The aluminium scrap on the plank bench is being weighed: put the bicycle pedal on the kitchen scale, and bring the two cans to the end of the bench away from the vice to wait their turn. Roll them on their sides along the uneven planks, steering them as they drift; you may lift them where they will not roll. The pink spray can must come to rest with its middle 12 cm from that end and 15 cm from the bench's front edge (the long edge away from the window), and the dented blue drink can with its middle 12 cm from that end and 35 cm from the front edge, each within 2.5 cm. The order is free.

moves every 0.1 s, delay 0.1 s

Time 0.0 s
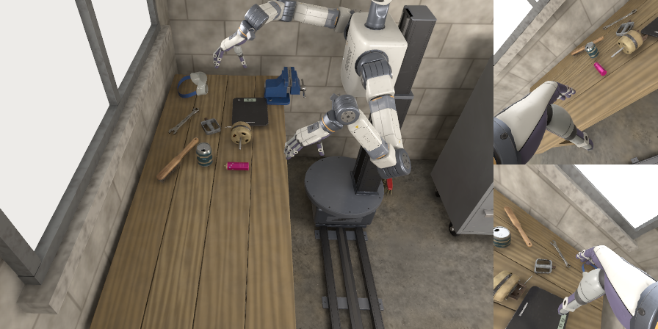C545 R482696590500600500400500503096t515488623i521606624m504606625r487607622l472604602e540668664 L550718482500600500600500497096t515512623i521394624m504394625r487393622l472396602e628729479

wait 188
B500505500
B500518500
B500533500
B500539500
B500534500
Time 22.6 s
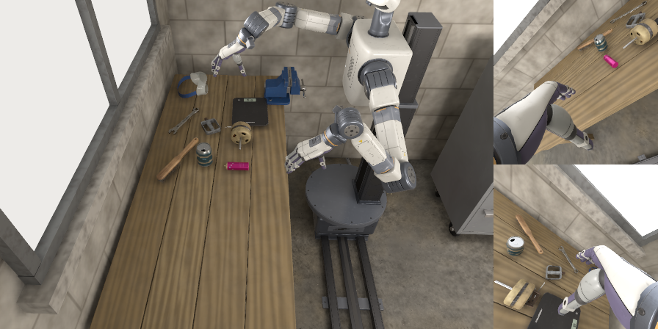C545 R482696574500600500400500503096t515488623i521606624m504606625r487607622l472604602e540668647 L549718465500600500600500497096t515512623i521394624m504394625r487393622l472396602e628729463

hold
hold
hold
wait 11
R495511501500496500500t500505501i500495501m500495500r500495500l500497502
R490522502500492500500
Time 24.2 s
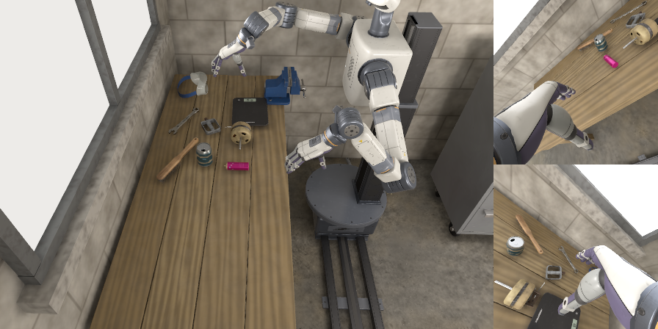C545 R482696574500600500400500503096t515488623i521606624m504606625r487607622l472604602e540668647 L549718465500600500600500497096t515512623i521394624m504394625r487393622l472396602e628729463

R484535504500489500500t500504501m500495500r500496500l500497502
R481542505500486500500m500498500
R479546506500485500500
R479546505500484500500
R479546505500485500500
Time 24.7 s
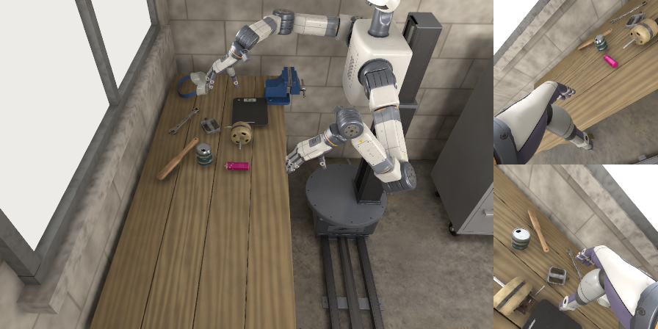C545 R473714575500600500402500482093t515493624i521601625m504601625r488601622l472601604e538679652 L549718465500600500600500497096t515512623i521394624m504394625r487393622l472396602e628729463

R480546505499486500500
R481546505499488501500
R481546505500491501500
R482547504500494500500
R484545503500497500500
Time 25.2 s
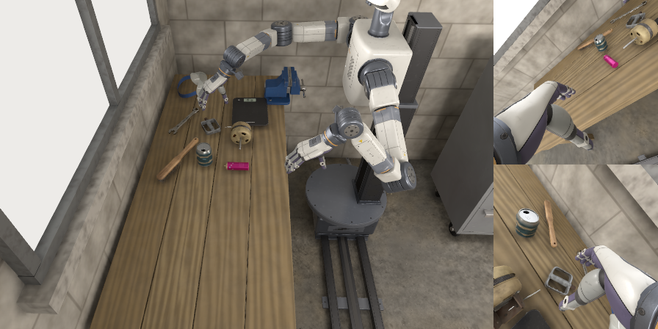C545 R463739578500600500409500459092t515493624i521601625m504601625r488601622l472601604e538693651 L549718465500600500600500497096t515512623i521394624m504394625r487393622l472396602e628729463

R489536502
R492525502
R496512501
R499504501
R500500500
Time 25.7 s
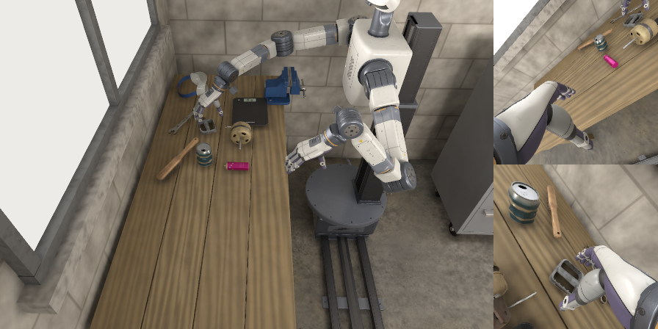C545 R457755579500600500410501457092t515493624i521601625m504601625r488601622l472601604e539701646 L549718465500600500600500497096t515512623i521394624m504394625r487393622l472396602e628729463

hold
R499500500499500500500t500501500i500499500r500498500l500499501
R497500500498503500500t500506501i500496501m500498500
R493500501496507500500t500501500i500499500m500499500r500499500
R489500501493511501500
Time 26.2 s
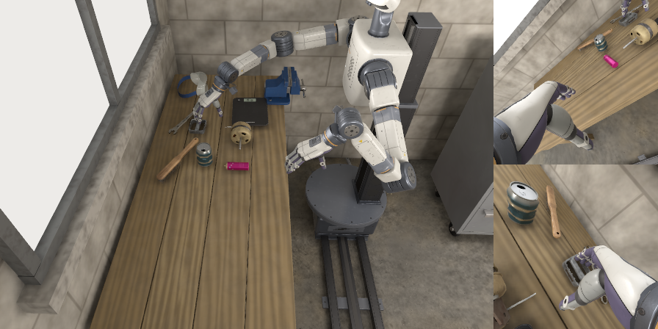C545 R457756579500600499409500458089t515495625i521599626m504600625r488600622l472599605e539701646 L549718465500600500600500497096t515512623i521394624m504394625r487393622l472396602e628729463

R487500502492514501500
R486500502491515501500
R486501502491515501500
R486501502491515500500
R486501502491515500500
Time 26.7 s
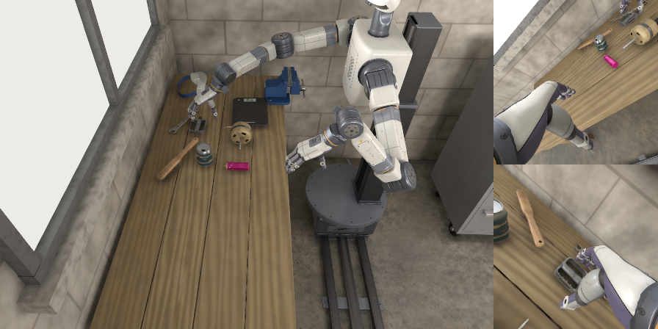C545 R450756579497599485402494482090t515495625i521599625m504599625r488600622l472598606e540702643 L549718465500600500600500497096t515512623i521394624m504394625r487393622l472396602e628729463

R486501502491514501500
R487504502492513501500
R491512501495509501500
R496521500498505500500
R499525500499502500500
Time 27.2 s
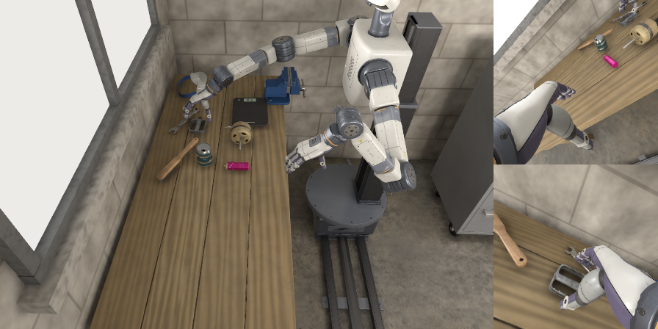C545 R443758580492596472400493506090t515495625i521599625m504599625r488600622l472598606e541704637 L549718465500600500600500497096t515512623i521394624m504394625r487393622l472396602e628729463

R500522499
R500513500
hold
hold
hold
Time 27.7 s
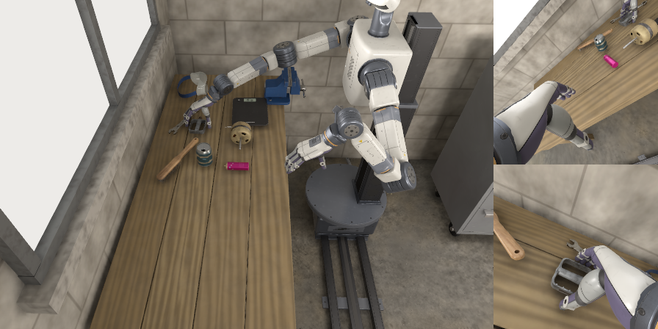C545 R443766580491595471401493508090t515495625i521599625m504599625r488600622l472598606e542707632 L549718465500600500600500497096t515512623i521394624m504394625r487393622l472396602e628729463

Rt500511500i500488500m500488500r500488500l500490504
Rl500489504
Rt500510500i500489500m500488500r500489500l500489502
Ri500504500m500495500l500497500
Ri500498500m500500499r500500499l500500499
Rt500513500i500493500m500499500r500499500
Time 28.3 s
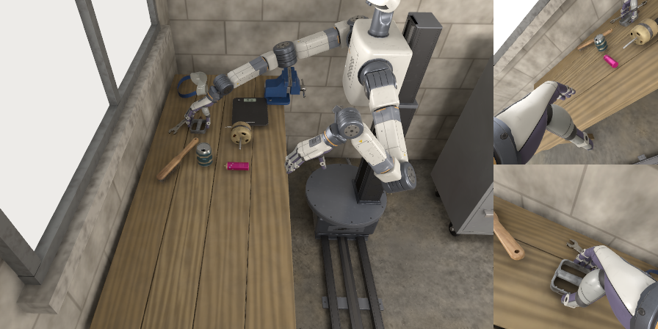C545 R443766580491595471401493508070t515503625i521589626m504587625r488587622l472585610e542707633 L549718465500600500600500497096t515512623i521394624m504394625r487393622l472396602e628729463

Rt500522499i500488500m500496500r500498500
Rt500522499i500489500m500494500r500497500
Rt500522498i499487499m500492499l500498500
hold
Rr500496500
Ri500488500
hold
R500493500
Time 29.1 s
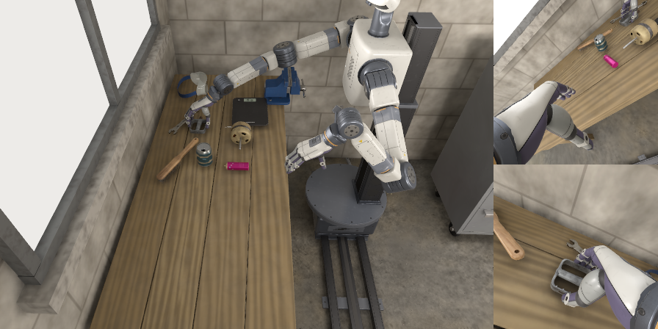C545 R443766580491595471401493508067t515506625i521587625m504588625r487588621l472584609e542707633 L549718465500600500600500497096t515512623i521394624m504394625r487393622l472396602e628729463

R502480501
R506466503
R513455505
R524461509
R538478514500499500500
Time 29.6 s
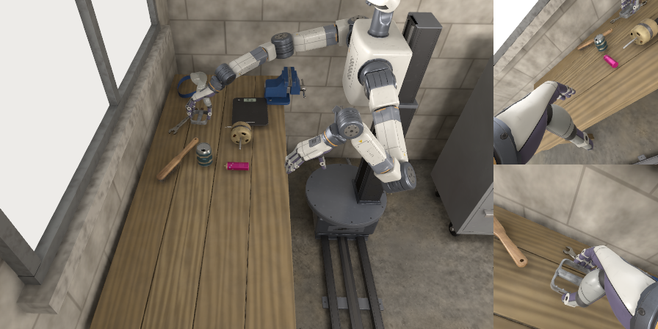C545 R446752581491595471401493508067t515506625i521587625m504588625r487588621l472584609e540702644 L549718465500600500600500497096t515512623i521394624m504394625r487393622l472396602e628729463

R548493517
R551498519500499499500
R552500519500498499500
R553500519
R554501518
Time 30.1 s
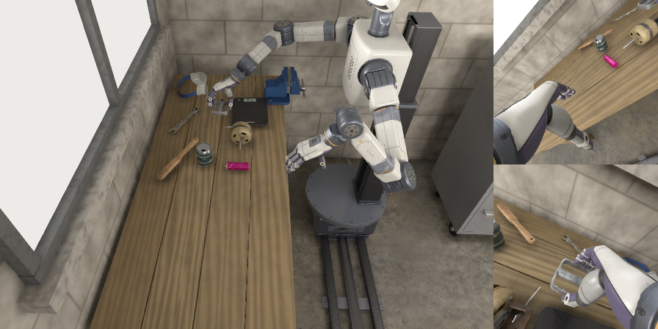C545 R471748591491595471400492506067t515506625i521587625m504588625r487588621l472584609e543701672 L549718465500600500600500497096t515512623i521394624m504394625r487393622l472396602e628729463

R553500519500499499500
R552504518500498499500
R549511517
R540518514
R524523509t499522499
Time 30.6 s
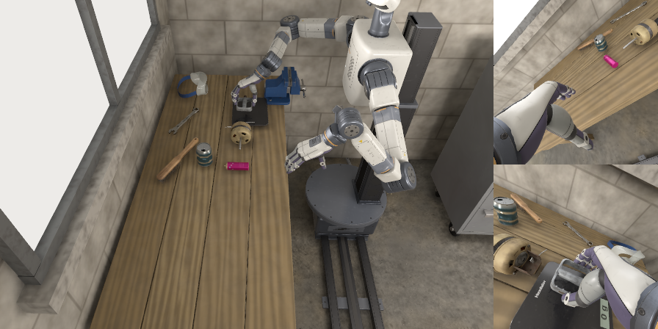C545 R498751601491595471400492505067t515506625i521587625m504588625r487588621l472584609e553703692 L549718465500600500600500497096t515512623i521394624m504394625r487393622l472396602e628729463

R511520504
R504511501
hold
hold
hold
R499503500
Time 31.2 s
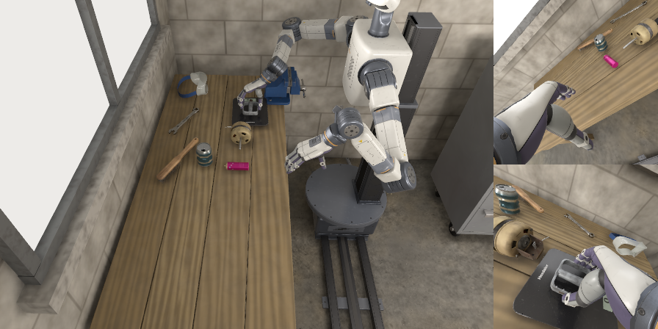C545 R503758602492595471400493504067t515505625i521587625m504587625r487588621l472584609e556707695 L549718465500600500600500497096t515512623i521394624m504394625r487393622l472396602e628729463

R500507500
R500509500
R500508500
R500505500
hold
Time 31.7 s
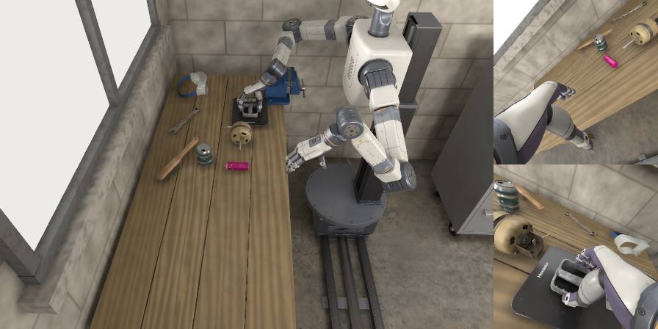C545 R503761602492595471400493504067t515505625i521587625m504587625r487588621l472584609e557709695 L549718465500600500600500497096t515512623i521394624m504394625r487393622l472396602e628729463

hold
R500500500t500517499i500491500m501495500r501497500
Rt500506500i500497500m500498500r500499500
Rt500499500i500501500m500501500r500501500l500501500
Rt500497500i500503500m500503500r500503500l500504500
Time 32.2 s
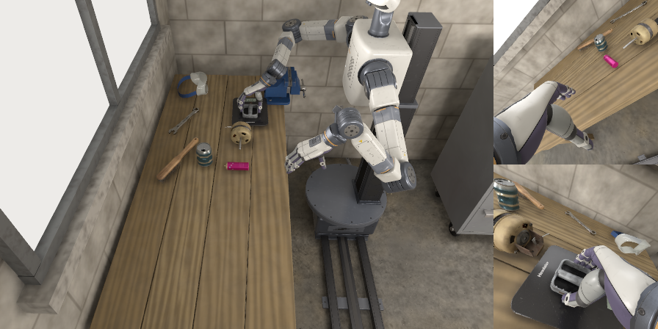C545 R503762602492595471400493504068t515505625i521587625m504588625r487588621l472584609e557709695 L549718465500600500600500497096t515512623i521394624m504394625r487393622l472396602e628729463

Rt500496500i500505500m500505500r500505500l500505500
Rt500494500i500507500m500507500r500507500l501508498
Rt500497500i500505500m500505500l500507498
Rl500506498
hold
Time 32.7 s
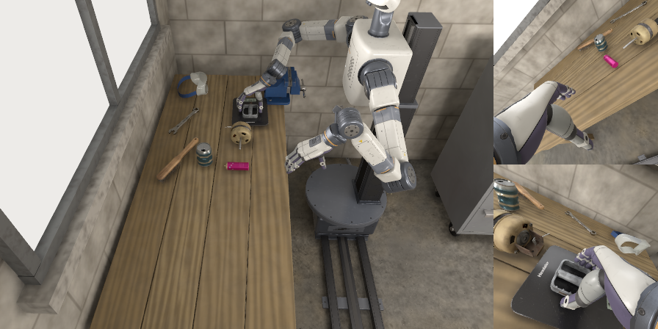C545 R503761602492595471400493504082t515498625i521595625m504595625r487595621l473593608e557709695 L549718465500600500600500497096t515512623i521394624m504394625r487393622l472396602e628729463

hold
R500487500 L490502507t500496501i500505501m500505500r500505500l500503502e504489494
R500473500501500500500t500505500i500494500m500494500r500494500l500495502 L478504514e502480489
R500461499505500499500t500511500i500488500m500488500r500488500l500489502 L467507521t500496501i500507501m500505500r500505500l500503502e493475486
R499457498510500497500t500511500i500488500m500488500r500488500l500490502 L459508526t500494500i500505500m500505500r500505500l500504502e483474486
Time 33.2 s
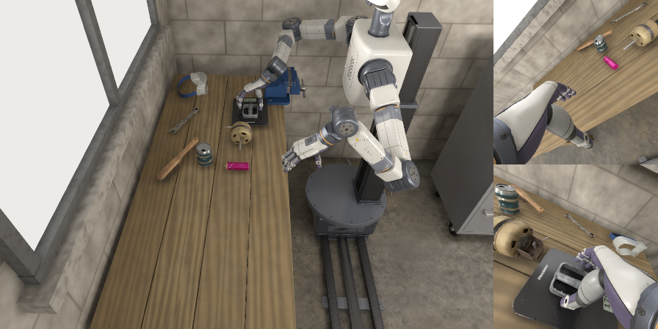C545 R503756602492595471400493505079t515500625i521594625m504594625r487594621l472594607e556706695 L545719468500600500600500496095t515509624i521399625m504398625r488397622l472398604e628725460

R498455497514500495500t500501500i500499500m500499500r500495500l500497500 L455509528t500497501i500501500m500501500r500505500l500504502e478468485
R499459497517500494500t501508500i500496500m500498500r500497500l500499500 L455509528t500487502i500505501m500503500e477459484
R500468497515500495500t500503500i500498500m500497500 L456509528t500499500i500501500m500501500
R500477498511500497500i500497500m500496500 L457507528t500488501i500507501m500504500
R500488500t500504500i500496500m500497500 L461506525t501477500i500512501m500507500
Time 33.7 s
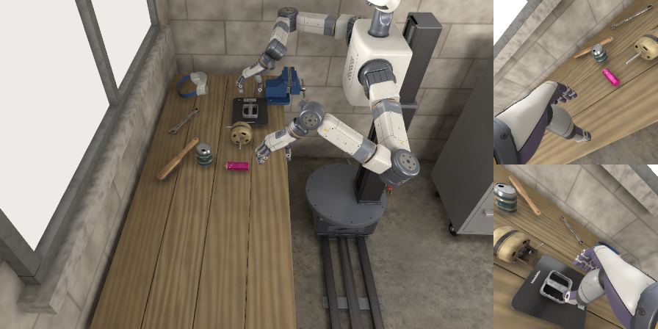C545 R503735602499600495400499504056t515512625i521582625m504584625r487583621l473585609e547689685 L522723482501600500600499496080t515499626i521406626m504402625r488403622l472403606e617704452

R500496501t500500499i500499500m500499500 L465506522t501471498i500515500m500509500e471406505
R500500501500500500500t500499500i500501500 L464507522t500513498i500493499m500498500e461419517
Rt500498500m500501500 L459508526e450438526
Ri500501500 L455508528t499523499
L454509530
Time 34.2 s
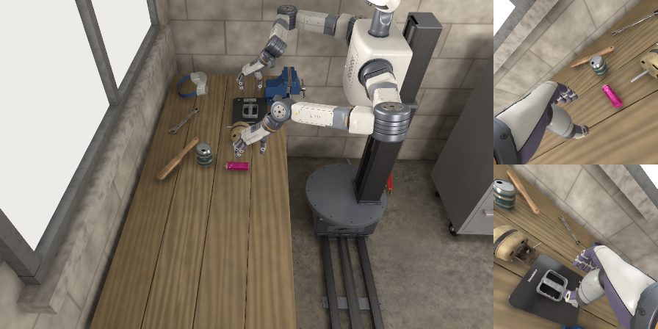C545 R503732602500600500400500504055t515512624i521582626m504581625r487582621l473584609e546687683 L502727494501600500600499497073t516495626i521407626m504405625r488403622l472403606e598661456

L454508530
L455508530
L455508530
L455508529
L455510529
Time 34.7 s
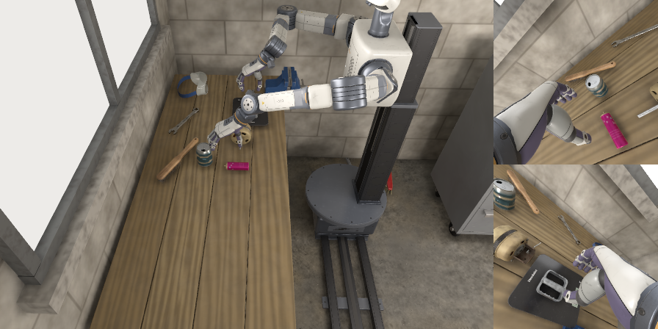C545 R503732602500600500400500504055t515512624i521582626m504582625r487582621l473584609e546687683 L478732509501600500600499496084t515503625i521404626m504404625r488403622l472403606e570651474

L457515528
L462518524
L472518517
L483514510
L493507504
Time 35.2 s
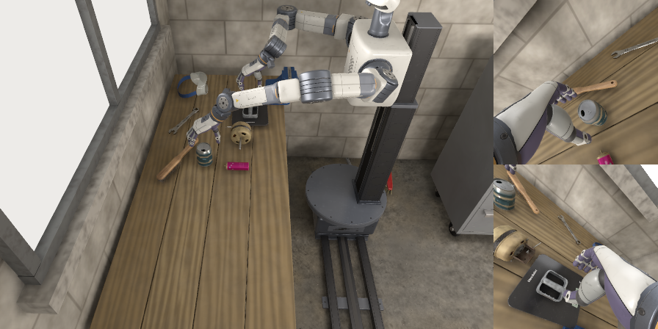C545 R502732602500600500400500504055t515512624i521582626m504582625r487582621l473584609e546687683 L457740522501600500600499496084t515503625i521404626m504404625r488403622l472403606e551658491

L498501501500500501500
hold
hold
R500502500 L500502500
R500507500e499503499 L501507499e500505501
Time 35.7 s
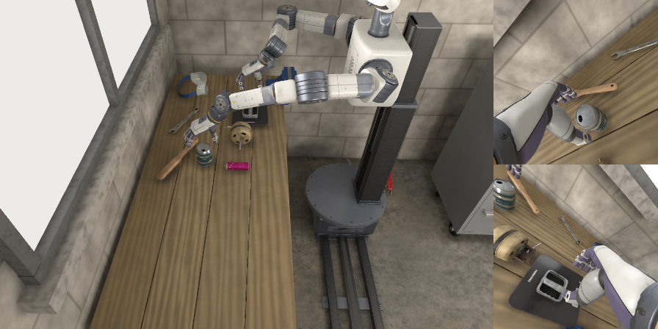C545 R503732602500600500400500504055t515512624i521582626m504582625r487582621l473584609e546687683 L455742523500600500600500496084t515503625i521404626m504404625r488403622l472403606e550660493

R500515500e499511499 L501516499e500514501
R500522500e500520499 L500522500e500522500
R499525500e500524499 L499525501e499524500
R500524500e500523499 L499524500e499522500
R500519500e500519499 L500519500e500518500
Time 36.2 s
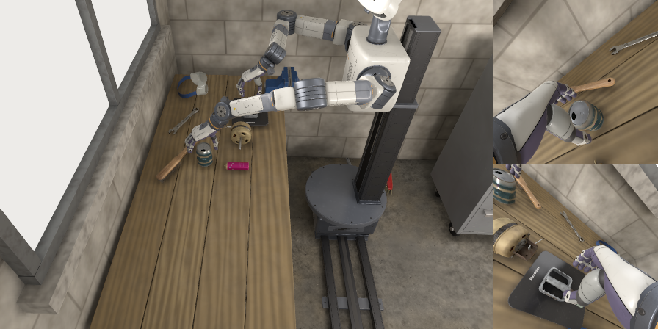C545 R503741602500600500400500504055t515512624i521582626m504582625r487582621l473584609e546694683 L456751523500600500600500496084t515503625i521404626m504404625r488403622l472403606e549668493

R501511500e499513499 L500510500e501513500
Le501506500
R500499500
hold
L501501500
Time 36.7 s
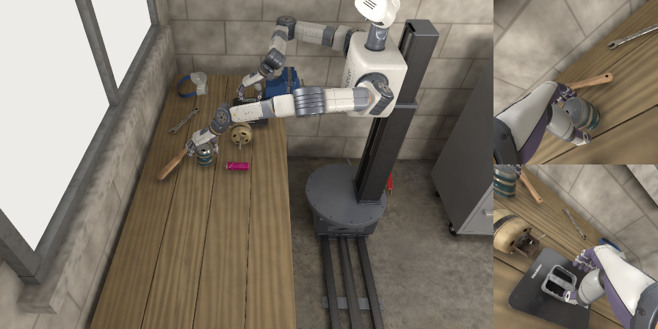C545 R503746602500600500400500504055t515512624i521582626m504582625r487582621l473584609e546700683 L455756523500600500600500496084t515503625i521404626m504404625r488403622l472403606e550673493

Lm500501500r500501500l500499500
Lt500489500i500510500m500512500r500512500l501508503
Lr500512500l501509503
Lt500490500i500510500m500512500r500512500l500512502
Lt500490500i500510500m500510500r500510500l499510500
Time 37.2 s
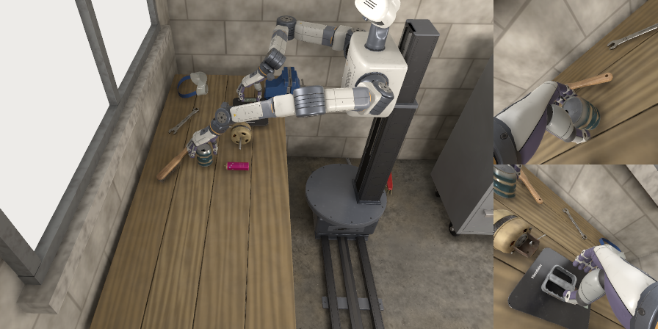C545 R503746602500600500400500504055t515512624i521582626m504582625r487582621l473584609e546700683 L456756523500600500600500496067t515495625i521412626m504413625r488413622l473411609e550673493

Lt500490500i500509500m500505500r500505500
Lt500502500i500499500m500501500r500504500
Lt501498500i500500499
Lt501493499i500503499m500501499
Lt501489499i500505499m500502499
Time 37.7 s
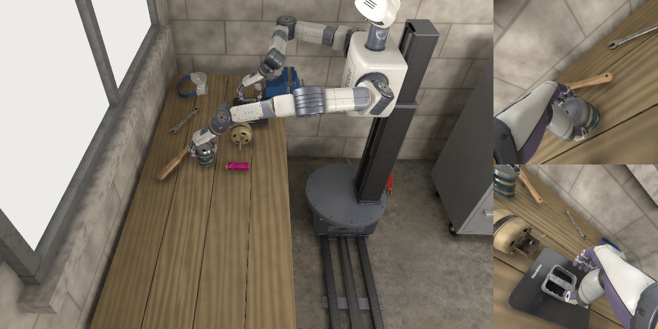C545 R503746602500600500400500504055t515512624i521582626m504582625r487582621l473584609e546700683 L456756523500600500600500496057t515490625i521417625m504420625r488423622l472421609e550673493

Lt500491499
Lt500489499i500509500m500506500r500503500l500503500
hold
Lm500506499r500503500
hold
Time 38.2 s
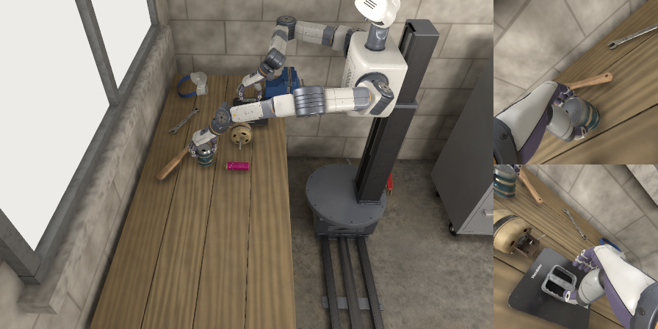C545 R503746602500600500400500504055t515512624i521582626m504582625r487582621l473584609e546700683 L456756523500600500600500496054t515488624i522418626m504421626r488425622l472424609e550673493

hold
R500495500 L500495500
R500488500 L500486500
R500479500 L500476500
R500472500 L500469500
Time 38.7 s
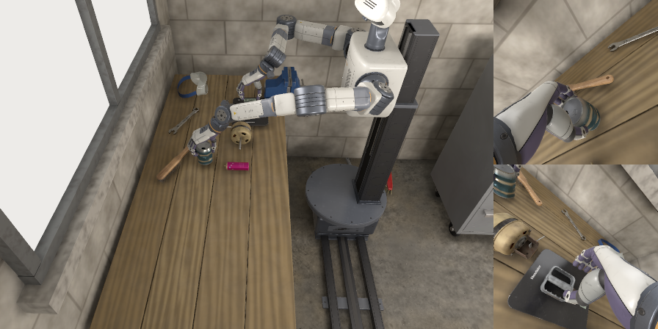C545 R503743602500600500400500504055t515512624i521582626m504582625r487582621l473584609e546698683 L456752523500600500600500496054t515489624i522419626m504422625r488426622l472424609e550672493

R500473500 L500470500
R500479500 L500477500
R500488500 L500487500
L500494500
hold
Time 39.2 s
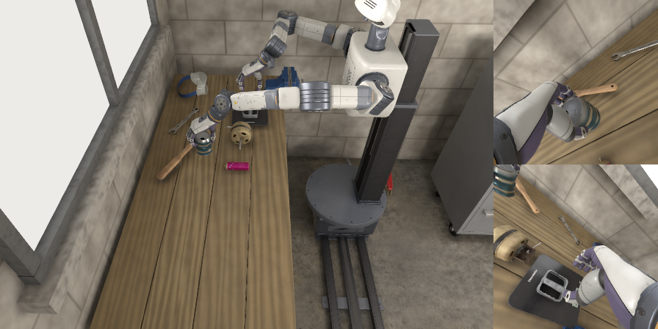C545 R503732602500600500400500504055t515512624i521582626m504582625r487582621l473584609e546692683 L456740523500600500600500496054t515489624i522419626m504422625r488426622l472424609e553667491

R500500500
hold
B500502500
B500507499
B500514497
B500521495
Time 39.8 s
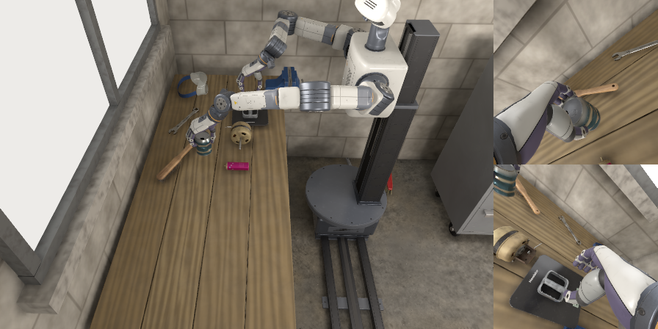C545 R503732601500600499400500504055t515512624i521582626m504582625r487582621l473584609e546692682 L455740522500600500600500496054t515489624i522419626m504422625r488426622l472424609e553667490

B500528494
B500534494
B499540493
B499546491
Lt501488499i499507499 B499551490
